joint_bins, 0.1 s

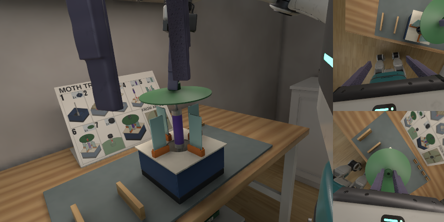R joints 127 61 -103 110 -70 95 24, 420 -279 276, 13 6 -99, 42 -91 0, 31. L joints 124 8 -82 96 -55 97 -86, 303 -35 328, 0 0 -100, 0 -100 0, 128. Torso joints 338. Camera 169 149 364, 52 -80 -30, -85 -52 -10

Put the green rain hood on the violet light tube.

127 128 128 129 127 127 128 39 128 128 128 128 128 128 128 255 128
